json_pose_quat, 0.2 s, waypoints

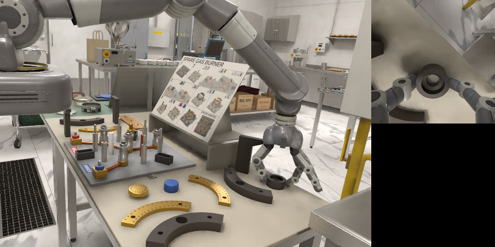R 739 -180 26, 2 -2 -100, 69 -72 2, 50, tips 0 -38 175, 30 115 165, 0 35 177, -30 115 164. Base. Camera 66 -740 405, 49 83 -27, 87 -49 8
{"arm": {"position": [0.739, -0.180, 0.026], "rotation": [0.011, 0.928, 0.373, 0.004], "gripper": 0.050, "thumb": [0.000, -0.038, 0.175], "index": [0.030, 0.115, 0.165], "middle": [0.000, 0.035, 0.177], "ring": [-0.030, 0.115, 0.164]}, "base": [0.000, 0.000, 0.000]}

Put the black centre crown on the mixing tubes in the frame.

{"arm": {"position": [0.739, -0.180, 0.036], "gripper": 0.035, "thumb": [0.000, -0.012, 0.168], "index": [0.030, 0.106, 0.170], "middle": [0.000, -0.005, 0.163], "ring": [-0.030, 0.107, 0.169]}}
